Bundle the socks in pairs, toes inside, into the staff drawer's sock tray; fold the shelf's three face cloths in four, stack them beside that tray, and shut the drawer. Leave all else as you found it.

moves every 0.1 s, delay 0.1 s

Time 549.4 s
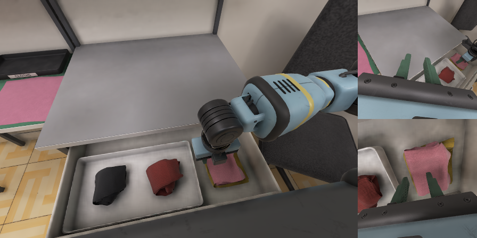C555 R527619287512599501597488519040e596552301 L419548294549550572583500444030e361536186 E490555

hold
R500502500
hold
hold
hold
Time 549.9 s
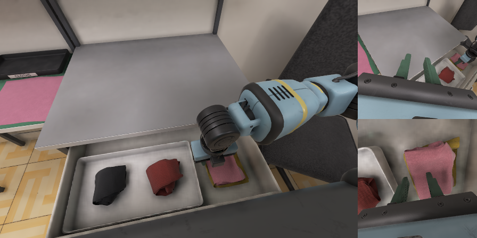C555 R527622287512599502597488519040e596554301 L419548294549550572583500444030e360536186 E490555

R500502500
R500504500
R500505500
R499505500
R499506500501499500500
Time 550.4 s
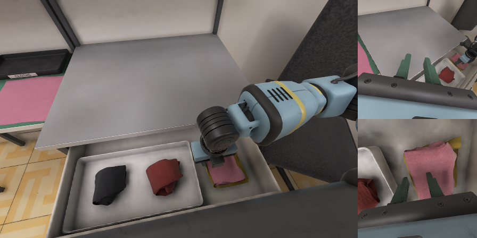C555 R527623287512599502597488519040e596555300 L419548294549550572583500444030e360536186 E490555

R500506500
R500505499
R500505499
R500503500
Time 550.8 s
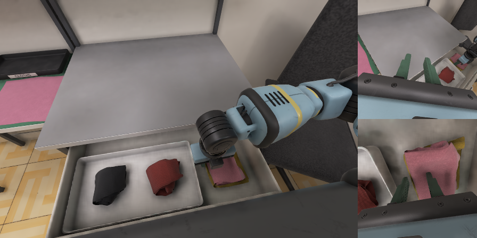C555 R527626287512599502597488520040e595556300 L419548294549550572583500444030e360536186 E490555

hold
hold
hold
R501500500500500500494
R502500500500500500489
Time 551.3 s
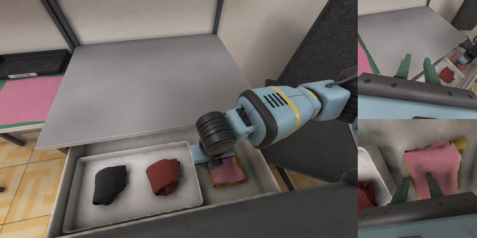C555 R527626287512599502597488520040e595557300 L419548294549550572583500444030e360536186 E490555

R502500500
R502500500500500500494
R502500501
R502500501500500500490
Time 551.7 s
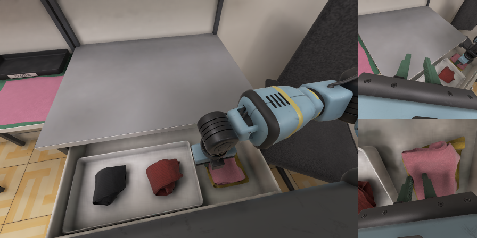C555 R528626287512599503597488520023e596557300 L419548294549550572583500444030e360536186 E490555

R502500500500500500490
R502501500500500500497
R502501500
R503500501500500499497
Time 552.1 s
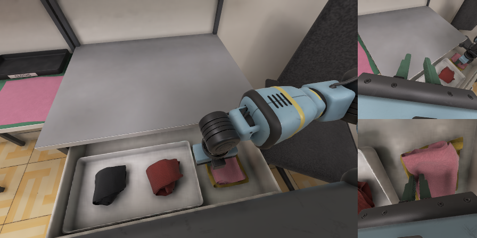C555 R529627287512599503597488520010e597557300 L419548294549550572583500444030e360536186 E490555

R503500501
R502500501500500500495
R502500500
R502500500
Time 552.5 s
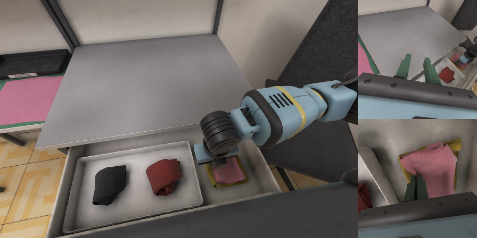C555 R530626288512599503597488520003e598557299 L419548294549550572583500444030e360536186 E490555

hold
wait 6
R499499500
R498497500
R497495499
